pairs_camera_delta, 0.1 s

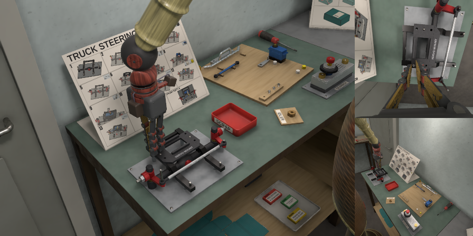R -63 73 997, 8 79 61, 71 38 -59, 13. Base. Camera 1621, -7 -79 -61

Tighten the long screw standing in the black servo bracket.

position x=+2 y=+2 z=-1 rotation rx=-1.3 ry=-14.2 rz=-11.0 grip=-5 | base forward=+0 left=+0 turn_left=+0.0
